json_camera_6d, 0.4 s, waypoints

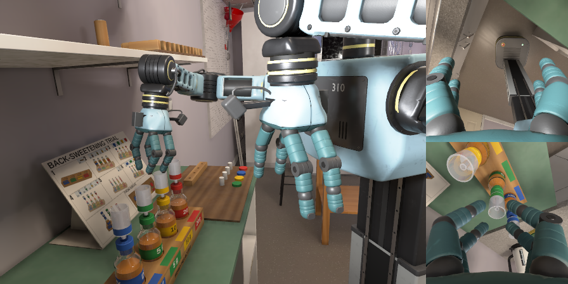R -144 56 643, -9 99 10, 71 13 -69, 27, tips 18 -23 130, 19 21 130, -19 21 130, -19 -21 129. L 107 56 377, 6 97 25, -26 -22 94, 112, tips 19 66 131, 19 -66 131, -19 -66 131, -19 66 131. Base. Camera 485, -6 -97 -25
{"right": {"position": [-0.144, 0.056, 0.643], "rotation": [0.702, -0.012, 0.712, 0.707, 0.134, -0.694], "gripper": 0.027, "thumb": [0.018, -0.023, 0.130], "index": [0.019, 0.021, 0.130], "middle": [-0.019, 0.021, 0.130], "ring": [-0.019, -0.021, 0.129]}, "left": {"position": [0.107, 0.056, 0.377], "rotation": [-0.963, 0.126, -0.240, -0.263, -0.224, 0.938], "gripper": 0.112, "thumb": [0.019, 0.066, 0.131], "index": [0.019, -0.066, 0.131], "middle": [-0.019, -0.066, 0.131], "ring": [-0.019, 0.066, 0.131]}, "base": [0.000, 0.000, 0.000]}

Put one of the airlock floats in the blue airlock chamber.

{"right": {"position": [-0.082, 0.031, 0.796], "rotation": [0.865, -0.051, 0.499, 0.500, 0.183, -0.847], "gripper": 0.032, "thumb": [0.018, -0.024, 0.131], "index": [0.019, 0.024, 0.131], "middle": [-0.019, 0.024, 0.131], "ring": [-0.019, -0.024, 0.131]}, "left": {"position": [0.107, 0.056, 0.377], "rotation": [-0.963, 0.125, -0.240, -0.263, -0.222, 0.939], "gripper": 0.112, "thumb": [0.019, 0.066, 0.131], "index": [0.019, -0.066, 0.131], "middle": [-0.019, -0.066, 0.131], "ring": [-0.019, 0.066, 0.131]}, "base": [0.000, 0.000, 0.000]}
